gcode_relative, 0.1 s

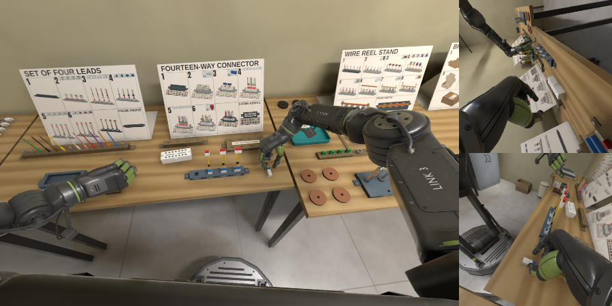R 485 -127 839, -36 -7 -93, -17 99 -1, 11, tips 15 28 124, 15 65 125, 7 43 74, -10 40 66, -21 39 59. L 391 345 928, 87 8 -49, -11 99 -4, 12, tips 15 -28 124, 16 -66 126, 6 -43 74, -10 -41 66, -21 -39 60. Base. Head 3 53. Camera 97 6 1421, 60 3 -80, 5 -100 0

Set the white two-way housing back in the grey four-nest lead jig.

T1 G91 G1 X-0.9 Y-0.7 Z-2.6 A0.0 B0.0 C0.0 S11.2
T2 G91 G1 X0.0 Y0.0 Z0.0 A0.0 B0.0 C0.0 S11.5
